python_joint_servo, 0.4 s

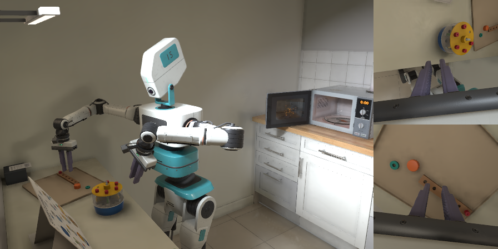R joints 109 71 -114 97 -84 83 -10, 445 -423 94, 0 1 -100, 57 -82 -1, 29. L joints 122 67 -109 116 -54 72 45, 390 181 223, 0 -50 -86, 1 -86 50, 20. Torso joints 388. Base. Camera 1006 1203 778, -64 -72 -27, -74 67 -3
right.servo_j([1.906, 1.239, -1.987, 1.688, -1.468, 1.455, -0.181])
right.gripper.move(0.029)
left.servo_j([2.121, 1.162, -1.902, 2.017, -0.939, 1.255, 0.790])
left.gripper.move(0.020)
torso.move(0.388)
base.move(0.000, 0.000, 0.000)

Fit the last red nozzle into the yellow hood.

right.servo_j([1.897, 1.318, -2.034, 1.459, -1.474, 1.434, -0.447])
left.servo_j([2.120, 1.161, -1.902, 2.017, -0.941, 1.254, 0.791])
